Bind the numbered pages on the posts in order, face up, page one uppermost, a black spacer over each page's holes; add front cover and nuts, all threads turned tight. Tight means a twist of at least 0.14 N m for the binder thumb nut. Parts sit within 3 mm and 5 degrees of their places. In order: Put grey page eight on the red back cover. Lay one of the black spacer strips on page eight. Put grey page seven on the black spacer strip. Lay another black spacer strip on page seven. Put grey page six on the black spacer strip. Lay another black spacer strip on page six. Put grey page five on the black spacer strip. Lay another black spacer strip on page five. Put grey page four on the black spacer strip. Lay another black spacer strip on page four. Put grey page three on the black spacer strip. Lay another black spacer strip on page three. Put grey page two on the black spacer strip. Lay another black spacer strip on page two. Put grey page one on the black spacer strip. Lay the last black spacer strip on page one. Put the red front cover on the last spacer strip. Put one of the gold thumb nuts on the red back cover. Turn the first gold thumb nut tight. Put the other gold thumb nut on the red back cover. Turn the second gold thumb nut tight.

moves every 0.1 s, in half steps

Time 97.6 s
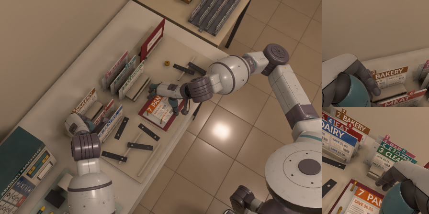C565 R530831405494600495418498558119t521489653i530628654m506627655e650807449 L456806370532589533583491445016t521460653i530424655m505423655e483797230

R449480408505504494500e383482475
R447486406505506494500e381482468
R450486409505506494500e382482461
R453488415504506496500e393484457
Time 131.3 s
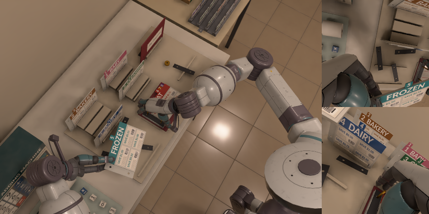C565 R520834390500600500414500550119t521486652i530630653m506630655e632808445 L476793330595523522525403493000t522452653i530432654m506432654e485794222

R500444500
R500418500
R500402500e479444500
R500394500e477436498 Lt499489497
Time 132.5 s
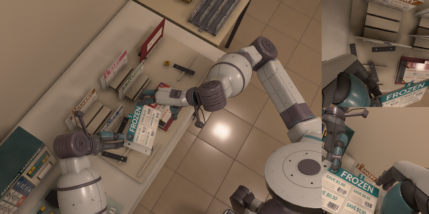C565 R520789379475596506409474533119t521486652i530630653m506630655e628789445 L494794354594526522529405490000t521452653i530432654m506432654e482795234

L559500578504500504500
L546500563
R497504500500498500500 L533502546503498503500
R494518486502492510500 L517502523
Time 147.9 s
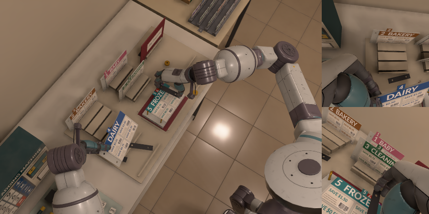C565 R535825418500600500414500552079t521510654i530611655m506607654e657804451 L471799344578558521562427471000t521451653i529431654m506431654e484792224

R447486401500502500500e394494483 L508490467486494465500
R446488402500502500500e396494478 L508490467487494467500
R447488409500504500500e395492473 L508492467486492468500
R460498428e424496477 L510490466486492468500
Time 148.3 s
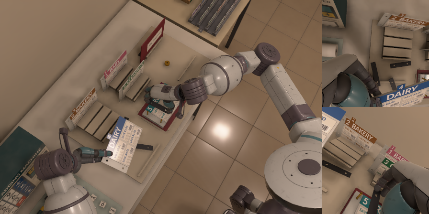C565 R523822397500600500416500554079t521510654i530611655m506607654e635802447 L473796336589540521543411483000t521451653i529431654m506431654e484792224

R475512453 L510492468486494468500
R489510479 L509490475489496474500
L506494484492496482500
L505498491495498490500
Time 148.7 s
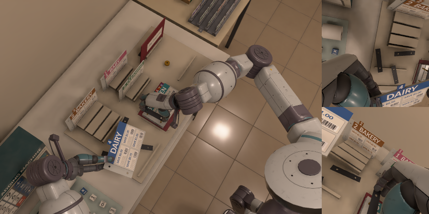C565 R519824391500600500416500554079t521510654i530611655m506607654e629803444 L475793331595524522526404493000t521451653i529431654m506431654e485793222

L503500497
L500500500
hold
R500500500500502500500
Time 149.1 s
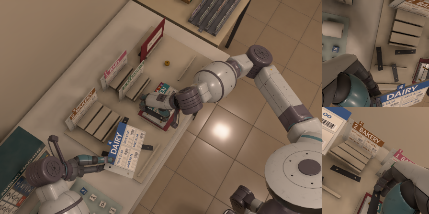C565 R519824391500600500416500554079t521510654i530611655m506607654e629803444 L475793330595523522525403493000t521451653i529431654m506431654e485793222

R504500501496508502500
R506502503492510503500
R504504501493508502500
R501506501
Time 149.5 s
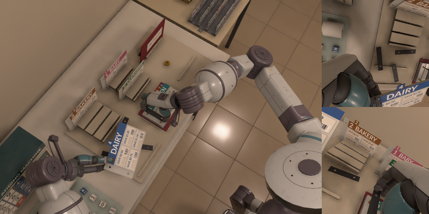C565 R520824391498600496419501559079t521510654i530611655m506607654e630805444 L476793330595523522525403493000t521451653i529431654m506431654e485793222

R499508499
R499510499
R500512500
R501514501 Lt500489496i500508497
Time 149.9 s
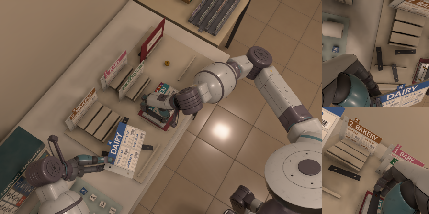C565 R520826391498600496419501559079t521510654i530611655m506607654e630806444 L475793330595523522525403493000t521451653i529431654m506431654e485793222

R500516503
R500516503
R500510497
R501506493
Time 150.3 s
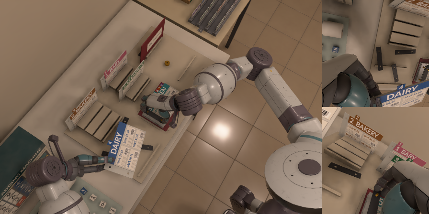C565 R520829391498600496419501559079t521510654i530611655m506607654e631808444 L475793330595523522525403493000t521452653i529432654m506431654e485793222

R501512496
R500522500
R500528503
R499524501
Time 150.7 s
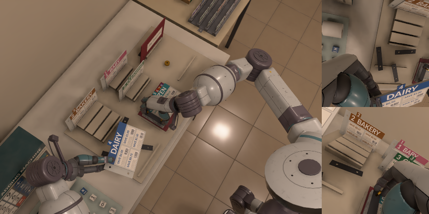C565 R520833391498600496419501559078t521511653i530612655m506607654e631810444 L475793330595523522525403493000t521452653i529432654m506431654e485793222

R500514500
R500506500e503496503
hold
hold
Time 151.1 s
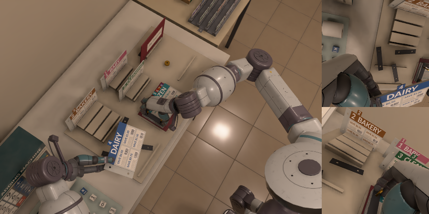C565 R520834391498600496419501559078t521511653i530612655m506607654e632810444 L476793330595523522525403493000t521452653i529432654m506431654e485793222

Rt501506500
R500500500t501499501i500499501m500505501
Rt501488501i500510501m500514501
R500498500t501481500i500514500m500517500
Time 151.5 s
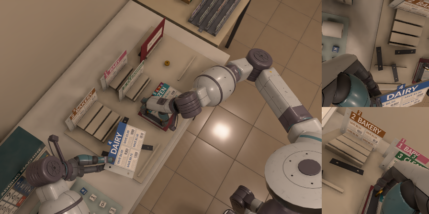C565 R520834391498600496419501559093t522503655i530618656m506615655e632810444 L476793330595523522525403493000t521452653i529432654m506431654e485793222

Rt500479497m500518499
R499494501i500509498m500514499
R500470500m500507500
R500440500i500503499m500501500 L503500503
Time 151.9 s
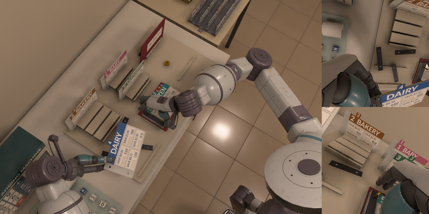C565 R520832391498600496419501559119t522487652i530630654m506631654e631809444 L475793330595523522525403493000t521452653i529432654m506431654e485793222

R500414500 L517500520501500501500e499494504
R500398500e480442501 L532502542
R500390500e479434500 L547502564503500503500
R500390500501498501500e480438498 L558502576504500504500
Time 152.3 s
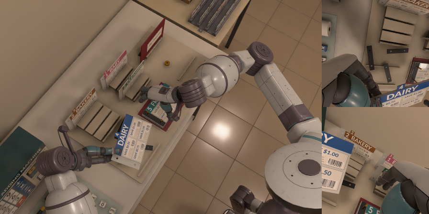C565 R520811391498600496419501559119t522486652i530630653m506630654e627797444 L482794339595524522526404492000t521452653i529432654m506431654e484793226

R504398496505490507500e496448502 L562502583
R510410492508484515500 L562502583503500503500
R511436491510480522500 L562500583506500503500
R512462489513476525500 L559502578506498503500
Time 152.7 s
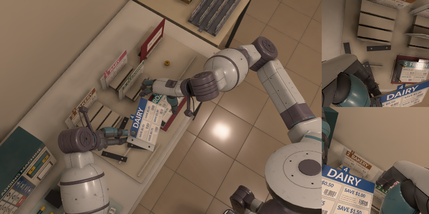C565 R521792389488599501414490550119t522486652i530630653m506630654e629789445 L495794356594525522528405489000t521452653i529432654m506432654e482794237

R512482489513476525500 L546502563503498503500
R511494491513476525500 L533502544
R502514491511476526500 L518500522t499489496m500503499
R495532493511478524500 L505500507
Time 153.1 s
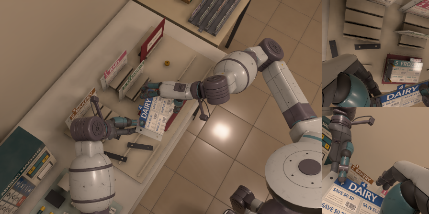C565 R522791387467594507411467530119t522486652i530630653m506630654e638795448 L503795366594527523530405488000t521452653i529432654m506431655e481795244

R490546496506486514500e533544505 L499500501
R486548501502494507500e518532500
R487532502 L500500500503500500500
hold
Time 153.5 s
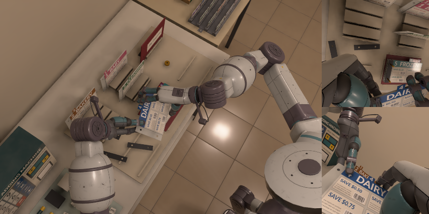C565 R519799388463592508411462525119t522486652i530630653m506630654e643802449 L503795367594526523530405488000t521452653i529432654m505431655e481795244

L500500497500500500500
hold
L500500500
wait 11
R500498497504498498500t500509501i500493501m500496500
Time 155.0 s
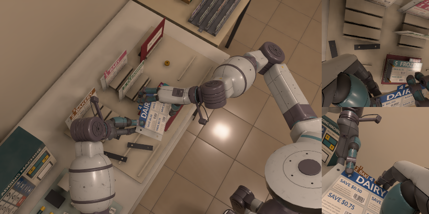C565 R519799387462592508411462525119t522486652i530630653m506630654e643802449 L503794366594526523530405488000t521452653i529432654m505431655e481795244

R500496497507498498500t500511501i500490501m500492500
R499496499506500500500t500510501i500489500m500490500
Rt500503501i500499500m500494501
Ri500501501m500494501
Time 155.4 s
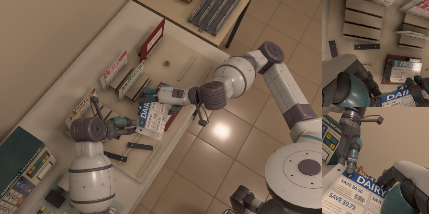C565 R519798387463592511411461523106t522494652i530621654m506621654e642801448 L503794366594526523530405488000t521452653i529432654m505431655e481795244

Rt500506501i500495501m500499500
Rt500511501i500491501m500498500
Rt500516502i500490501m500497500
Rt500517502i500490501m500495500
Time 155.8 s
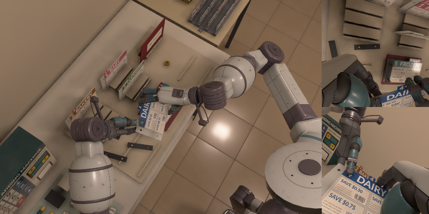C565 R519798387463592511411461523104t521495653i530620654m506620655e642801448 L503794366594526523530405488000t521452653i529432654m505431655e481795244

Ri500489501
Rt501512501i500492501m500497500
Rt500504500i500497500m500499500
Rt500499500i500501500m500501500
hold
Rt500499500i500501500m500502500
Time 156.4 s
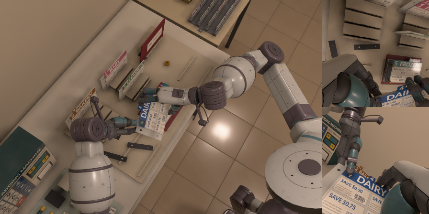C565 R519798387463592511411461523107t521494652i530622654m506621654e642801448 L503794366594526523530405488000t521452653i529432654m505431655e481795244

hold
Rt500497500i500503500m500504500
Rt500494500i499503501m500506500
Rt501492499i500507500m500507500
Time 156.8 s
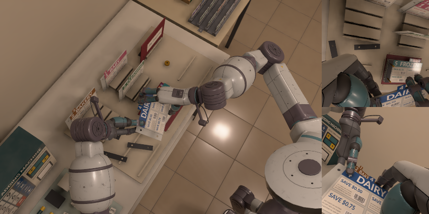C565 R519798387463592511411461523115t521490652i530626654m506625654e642801448 L503795366594526523530405488000t521452653i529432654m505431655e481795244

Rt501496499m500505500
hold
hold
hold
hold
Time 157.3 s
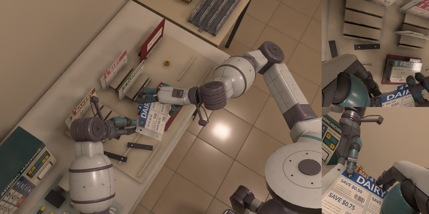C565 R519798387463592511411461523119t522486652i530630653m506630655e642801448 L503795366594526523530405488000t521452653i529432654m505431655e481795244

Rt499502501i500497501
R499500499503500500500t499510502i500493501m500496500
R499498499504498501500i500490501m500493500
R499498499504498501500i500489500m500490500 Lt500490497m500504498
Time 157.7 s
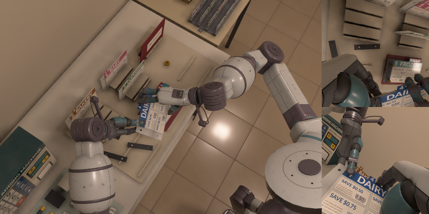C565 R519798387462592512411461522109t521494653i530622654m506624654e641801448 L503795366594526523530405488000t521452653i529432654m505431655e481795244

Rt500499500i499500500m500490500
Rt500504501i500499501m500501500
Rt500510502i500496501
Rt500515502i500492501m500502500
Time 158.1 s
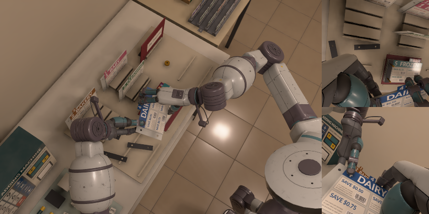C565 R519798387462592513411460521107t521495654i530622654m506623655e641801448 L503794366594526523530405488000t521452653i529432654m505431655e481795244

Ri500491502m500498501
Rm500497500
Ri499489502
Lt500492498i500505499m501503499
L500500500t500497499i500502499m500501499
L497500500t500501500i500499500m500499500
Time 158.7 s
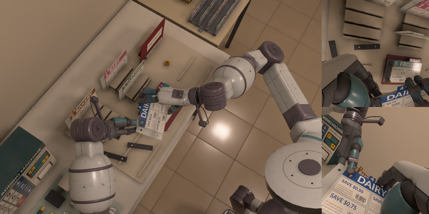C565 R519798387462592513411460521105t521496654i530621655m506621655e641801448 L503794366594526523530405488001t521453653i529432654m505431655e481795244

hold
Lt500501500i500499500m500499500
Li500499500m500499500
Lt500503500i500497500m500497500
Lt500506500i500494500m500494500
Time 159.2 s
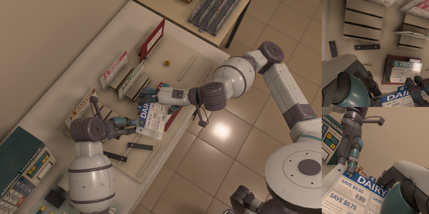C565 R519798387462592513411460521105t521496654i530621655m506621655e641801448 L502794366594526523530405488006t521455653i529430654m505428655e481795244

Li500494500
Lt501503500
hold
hold
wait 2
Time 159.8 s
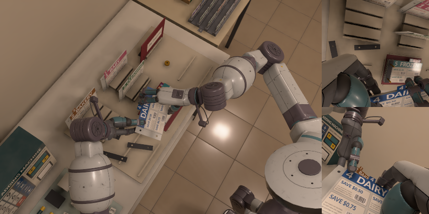C565 R519798387462592513411460521105t521496654i530621655m506621654e641801448 L502794366594526523530405488016t521460653i530424654m505423655e481795244

L494498497m501501499
L473492491500500503500
L451486485503502506500e498480496
L445484480506504517500e499476489
